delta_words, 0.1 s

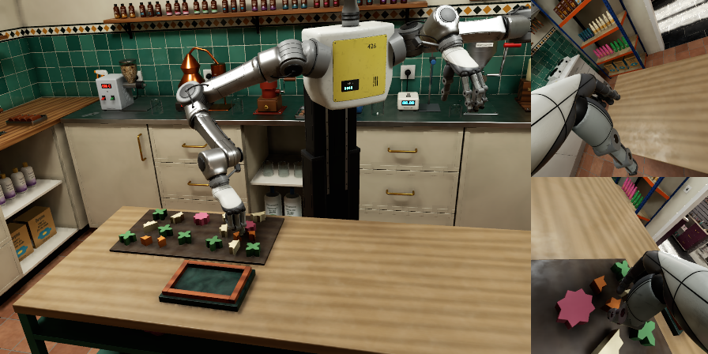R -140 742 1287, 1 100 0, 49 0 -87, 16, tips 15 28 134, 16 73 135, 7 47 80, -11 44 71. L 513 369 1278, 0 100 0, -34 0 94, 104, tips 9 10 133, 25 -112 135, 6 -113 135, -11 -113 131. Base. Camera 1631, -3 40 92, 100 7 0

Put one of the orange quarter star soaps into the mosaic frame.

R left 1 down 12 tipaway 0 close 1t500500500i500500500m500500500r500500500 L right 0 tipaway 0 B500500500
